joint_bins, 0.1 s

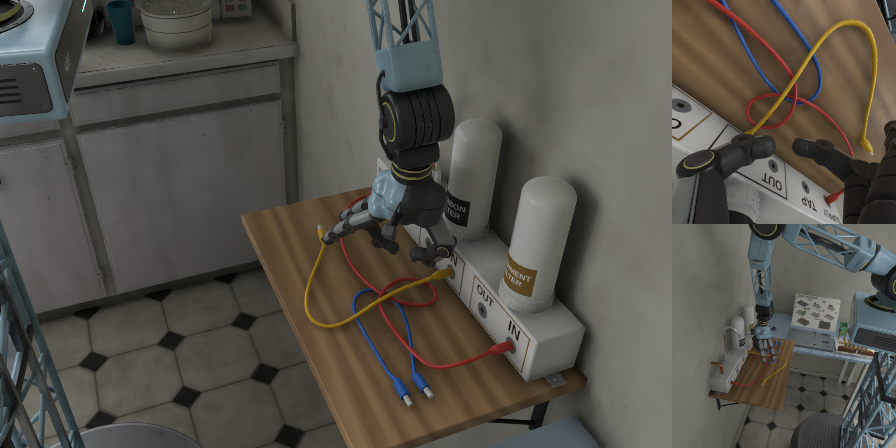R joints -19 68 -28 113 94 33 133, 615 -13 953, 4 14 -99, -79 60 5, 19, tips 0 -22 158, 30 124 157, 0 20 160, -30 122 159. Torso joints 848. Camera 329 -821 1649, 16 78 -60, 98 -20 0

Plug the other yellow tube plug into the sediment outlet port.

125 128 127 128 122 126 122 32 128 128 128 128 128 128 128 128 128 128 128 128 128
